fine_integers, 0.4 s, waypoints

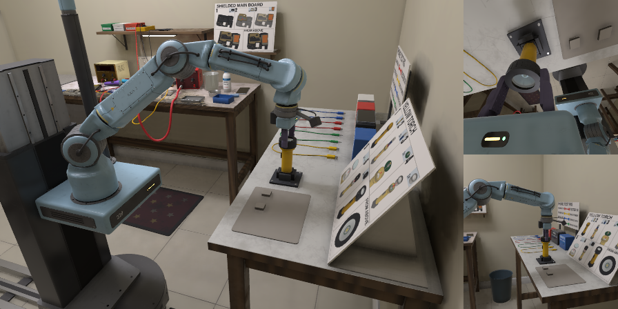R 676 153 137, 0 -1 -100, -13 -99 1, 52. Base. Camera 849 -721 533, -33 84 -44, 94 35 -4
67601,15280,13736,31268,-2061,-22,5180,0,0,0

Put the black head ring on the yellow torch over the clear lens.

67017,15415,13627,30811,-5711,-26,4326,-15,0,0
